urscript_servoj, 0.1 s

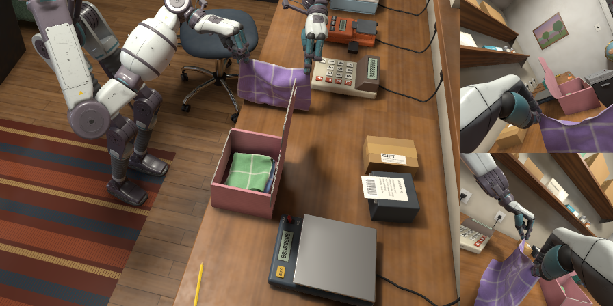R joints 43 23 -57 135 -33 -95 57, 573 -6 943, 52 -7 -85, 84 -10 53, 0, tips 20 53 154, 24 71 156, 9 56 79. L joints 107 45 -107 91 -6 19 91, 780 38 944, 13 -52 -84, -41 74 -53, 0, tips 19 -53 153, 28 -69 156, 9 -56 78. Torso joints 477. Base. Camera 1004 -1024 1743, -28 60 -75, 91 42 0
servoj([0.7586, 0.4028, -0.9898, 2.3528, -0.5711, -1.6529, 1.0015]) # right
rq_move(255) # right
set_thumb([0.020, 0.053, 0.154]) # right
set_index([0.024, 0.071, 0.156]) # right
set_middle([0.009, 0.056, 0.079]) # right
servoj([1.8707, 0.7883, -1.8736, 1.5904, -0.1108, 0.3285, 1.5895]) # left
rq_move(255) # left
set_thumb([0.019, -0.053, 0.153]) # left
set_index([0.028, -0.069, 0.156]) # left
set_middle([0.009, -0.056, 0.078]) # left
set_torso([0.477])
set_base([0.000, 0.000, 0.0000])

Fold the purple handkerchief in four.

servoj([0.7423, 0.4501, -0.9782, 2.3540, -0.5565, -1.6171, 1.0323]) # right
set_thumb([0.023, 0.071, 0.147]) # right
set_index([0.028, 0.051, 0.149]) # right
set_middle([0.009, 0.055, 0.079]) # right
servoj([1.8445, 0.7571, -1.8586, 1.5694, -0.1090, 0.3114, 1.5766]) # left
set_thumb([0.023, -0.071, 0.147]) # left
set_index([0.029, -0.047, 0.148]) # left
